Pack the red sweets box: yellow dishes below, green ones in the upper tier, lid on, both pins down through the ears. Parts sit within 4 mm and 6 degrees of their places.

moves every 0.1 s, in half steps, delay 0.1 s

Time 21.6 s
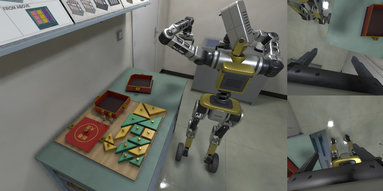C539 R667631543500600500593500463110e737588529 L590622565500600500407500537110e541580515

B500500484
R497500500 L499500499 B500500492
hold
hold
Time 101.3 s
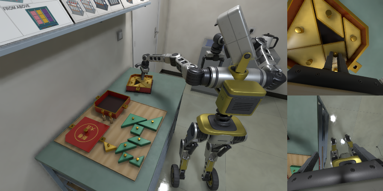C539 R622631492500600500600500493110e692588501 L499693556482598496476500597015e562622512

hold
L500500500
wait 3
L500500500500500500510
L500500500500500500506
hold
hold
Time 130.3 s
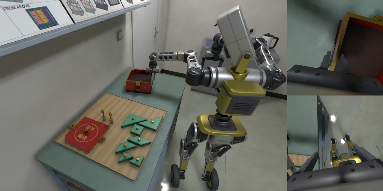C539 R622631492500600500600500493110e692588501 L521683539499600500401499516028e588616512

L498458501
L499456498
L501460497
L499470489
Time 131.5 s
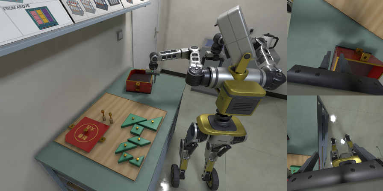C539 R622631492500600500600500493110e692588501 L520671503499600500401499517028e591608512

L495500389e469488505
L495500389
L496502386
L494500387
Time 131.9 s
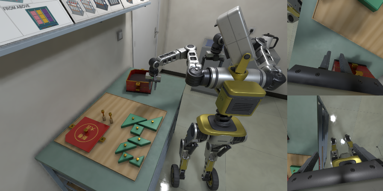C539 R622631492500600500600500493110e692588500 L519671479500600500401500517028e582606513

L495500389
L495500389
L496502386497502499500
L496504386
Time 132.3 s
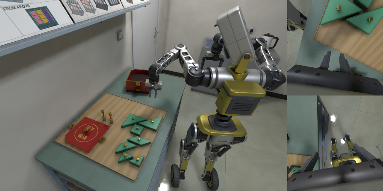C539 R622631492500600500600500493110e692588500 L518671455500600500401500517028e561606512

L495512389
L497520393
L496532400500502500500
L497538413
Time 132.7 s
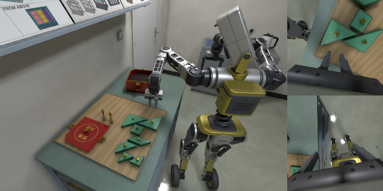C539 R622631492500600500600500493110e692588500 L517676432500600500402500518028e534608501

L497536440
L499526464
L499512485
hold
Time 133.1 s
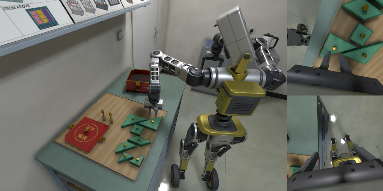C539 R622631492500600500600500493110e692588500 L517681423500600500402500518028e524610493

L500500500
hold
L500504500
L500512500
L501526502500498500500
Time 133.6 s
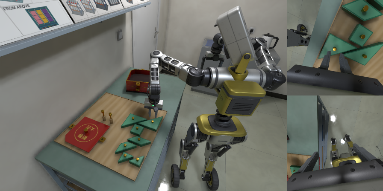C539 R622631492500600500600500493110e692588500 L517682423500600500402500518028e524610493

L503542501
L503552501
L502548499
L500536500
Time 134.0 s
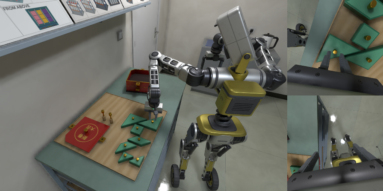C539 R622631492500600500600500493110e692588500 L518691423500600500401500517028e521612490

L500526500
L500518500
hold
hold
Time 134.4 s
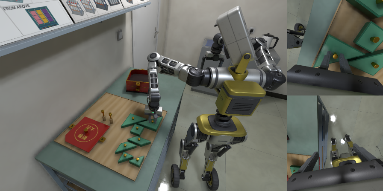C539 R622631492500600500600500493110e692588500 L518696423500600500401500517028e520612489

L500500500500500500472
hold
hold
hold
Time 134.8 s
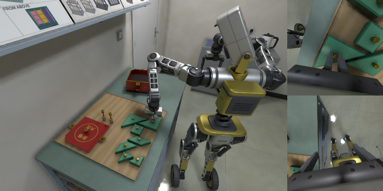C539 R622631492500600500600500493110e692588500 L518696423500600500401500517015e520612489

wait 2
L500482500
L500460500
L499432503
L500416509500504500500
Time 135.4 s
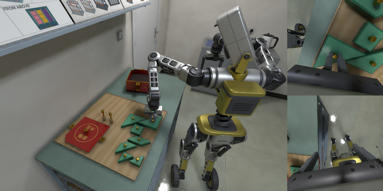C539 R622631492500600500600500493110e692588500 L518691423500600500401500517015e522611492

L499418537500518500500e555490548
L498428564500532500500
L497440588500544500500
L496452599500550500500
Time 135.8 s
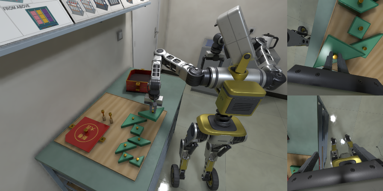C539 R622631492500600500600500493110e692588501 L517674433500600499406500533015e539608504

L496462607500554500500
L495472609502556499500
L496482611502558499500
L497492613502558499500
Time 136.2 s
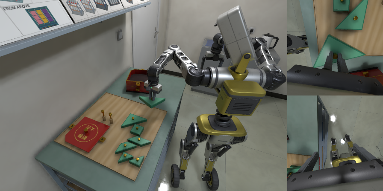C539 R622631492500600500600500493110e692588501 L516666455500600499426500568015e564605512

L495496614502558499500
L495498614500556500500
L495500614501556502500
L495500614503558501500
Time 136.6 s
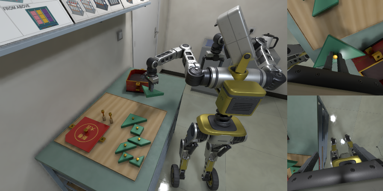C539 R622631492500600500600500493110e692588500 L515666480500600499461501592015e581606513

L495500614502558499500
L494500612500558500500
L494500612500558500500
L497498613502558499500
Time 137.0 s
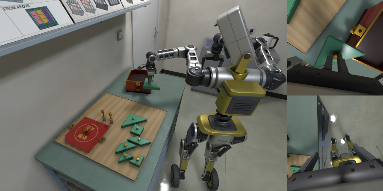C539 R622631492500600500600500493110e692588500 L514666504500600499503501600015e586607512

L497498613502556499500
L494500612503556501500
L492500604503554501500
L494500591501548502500
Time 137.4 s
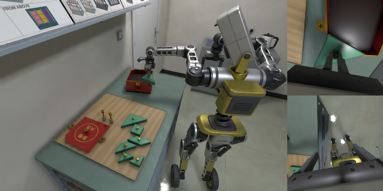C539 R622631492500600500600500493110e692588500 L514666528500600499544500590015e583607513

L495498566500534500500
L497498540502520499500
L495498516
L497498504501502502500
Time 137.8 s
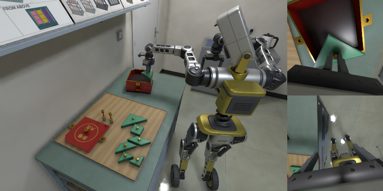C539 R622631492500600500600500493110e692588500 L513666541500600500563500578015e579608513

hold
L499500498500500500500
hold
L496506500
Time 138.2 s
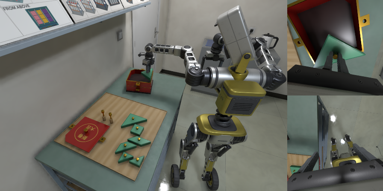C539 R622631492500600500600500493110e692588500 L513666541500600500563500577015e579608513

L493514499
L493520499
L497524499
L500532500500502500500
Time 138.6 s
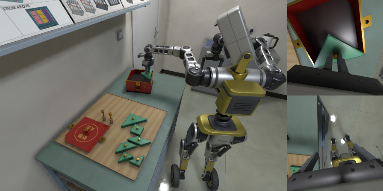C539 R622631492500600500600500493110e692588501 L511669541500600500563500577015e578610513

L500542500
L502540499
L504532500
L504522500
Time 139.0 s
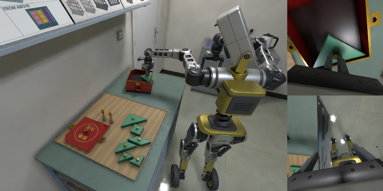C539 R621631492500600500600500493110e692588501 L512678541500600500564500577015e578614514

L504518500
L502512499
hold
hold
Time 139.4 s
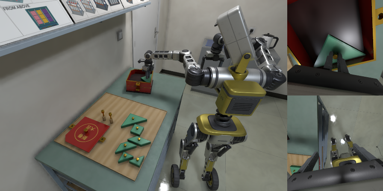C539 R622631492500600500600500493110e692588501 L512681541500600500564500577015e578616514

L500504500500500500510
L500504500500500500506
hold
hold
